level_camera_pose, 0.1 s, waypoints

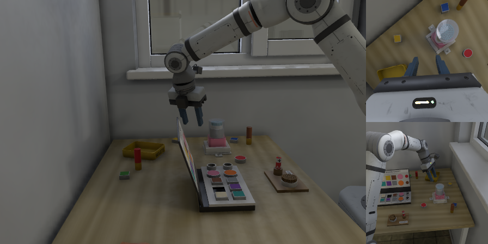R 27 259 1003, 19 93 32, 87 -1 -49, 45. Base. Camera 377, -1 25 97, 100 2 0
R507565501519593532587499451045 B500500500

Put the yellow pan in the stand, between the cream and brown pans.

R496571525519591536589500454045
